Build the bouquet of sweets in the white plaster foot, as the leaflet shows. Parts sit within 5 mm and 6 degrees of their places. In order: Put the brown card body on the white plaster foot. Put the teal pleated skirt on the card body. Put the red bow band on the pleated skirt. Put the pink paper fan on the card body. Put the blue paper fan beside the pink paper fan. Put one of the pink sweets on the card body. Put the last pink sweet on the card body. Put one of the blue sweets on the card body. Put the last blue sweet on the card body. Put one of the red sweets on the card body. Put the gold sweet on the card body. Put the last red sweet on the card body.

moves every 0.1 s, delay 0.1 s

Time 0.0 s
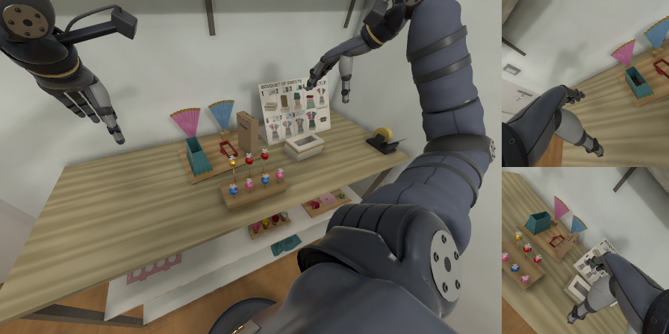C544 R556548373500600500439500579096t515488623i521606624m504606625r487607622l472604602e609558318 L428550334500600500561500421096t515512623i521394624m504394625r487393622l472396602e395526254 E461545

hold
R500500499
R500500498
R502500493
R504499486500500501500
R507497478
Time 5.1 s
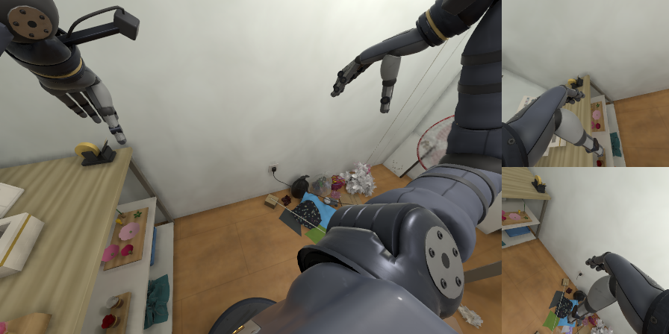C544 R565543350500600500439500579096t515488623i521606624m504606625r487607622l472604602e613563310 L428550334500600500561500421096t515512623i521394624m504394625r487393622l472396602e395526254 E461545

B500500440
B500500445
L499500499 B500500450
B500500455
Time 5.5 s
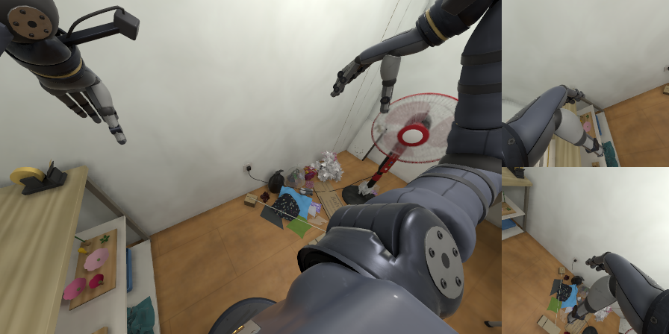C544 R565543350500600500439500579096t515488623i521606624m504606625r487607622l472604602e613563310 L428550334500600500561500421096t515512623i521394624m504394625r487393622l472396602e395526254 E461545

R499499500 B500500460
B500500466
R499500500 B500500472
L499500499 B500500477
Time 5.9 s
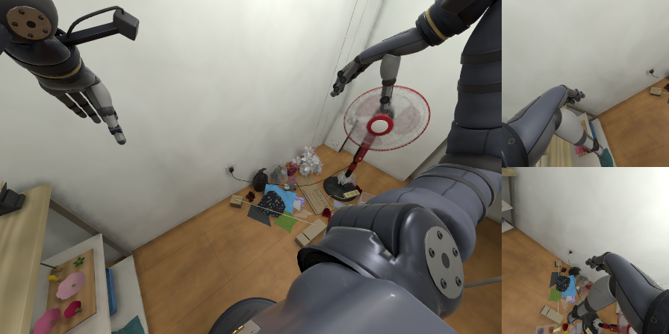C544 R565543350500600500439500579096t515488623i521606624m504606625r487607622l472604602e613563310 L428550334500600500561500421096t515512623i521394624m504394625r487393622l472396602e395526254 E461545

B500500483
R498499500 L499500499 B500500489
B500500495
R499500500 B505500499
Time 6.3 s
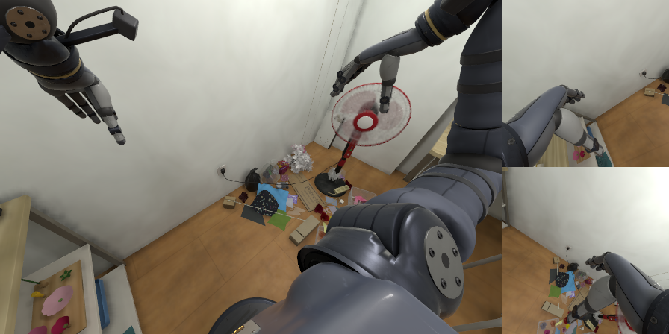C544 R565543350500600500439500579096t515488623i521606624m504606625r487607622l472604602e613563310 L428550334500600500561500421096t515512623i521394624m504394625r487393622l472396602e394526254 E461545

B514500500
B526500500
B538500500
B548500500
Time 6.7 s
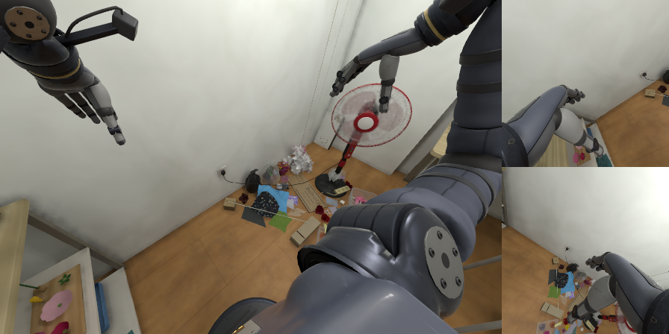C544 R565543350500600500439500579096t515488623i521606624m504606625r487607622l472604602e612563311 L428549334500600500561501421096t515512623i521394624m504394625r487393622l472396602e394526255 E461545

B556500500
B561500500
B565500500
B566500500
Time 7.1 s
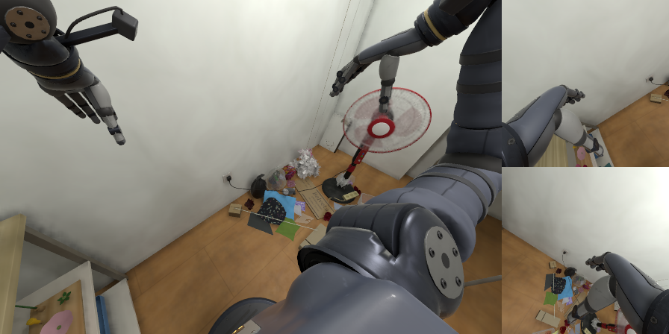C544 R565543350500600500439500579096t515488623i521606624m504606625r487607622l472604602e613563310 L428550334500600500561500421096t515512623i521394624m504394625r487393622l472396602e394526254 E461545

B564500500
B560500500
B554500500
B545500500
